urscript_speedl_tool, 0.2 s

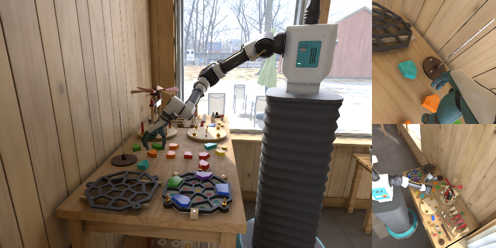R -151 427 1048, 0 100 0, -98 0 -19, 61, tips 15 8 125, 24 84 126, 6 85 125, -10 40 66, -21 39 59. Base. Camera 489, 0 29 96, 100 0 0

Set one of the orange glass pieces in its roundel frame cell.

speedl(in_tool([-0.085, 0.040, 0.023, 0.03, 0.00, -0.24]), a=5)
rq_move(92)
set_thumb([0.000, 0.000, 0.000])
set_index([0.000, 0.000, 0.000])
set_middle([0.000, 0.000, 0.000])
set_ring([0.000, 0.000, 0.000])
set_little([0.000, 0.000, 0.000])
set_base([0.000, 0.000, 0.00])
